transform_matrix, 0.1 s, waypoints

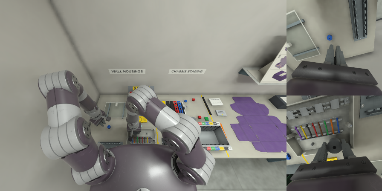R 288 62 58, 0 -1 -100, 0 100 -1, 46. L 328 299 119, -1 0 -100, -88 48 1, 9. Base. Head 0 52. Camera 18 2 846, 62 0 -78, 0 -100 0
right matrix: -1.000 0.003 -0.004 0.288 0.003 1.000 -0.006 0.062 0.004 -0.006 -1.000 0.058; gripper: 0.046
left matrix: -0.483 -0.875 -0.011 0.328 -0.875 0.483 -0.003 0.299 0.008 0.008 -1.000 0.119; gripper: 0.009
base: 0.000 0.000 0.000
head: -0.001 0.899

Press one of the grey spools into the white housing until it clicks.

right matrix: -1.000 -0.005 0.001 0.286 -0.005 1.000 -0.004 0.062 -0.001 -0.004 -1.000 0.045; gripper: 0.036
left matrix: -0.483 -0.875 -0.011 0.327 -0.875 0.483 -0.003 0.300 0.008 0.008 -1.000 0.118; gripper: 0.010
head: 0.005 0.899
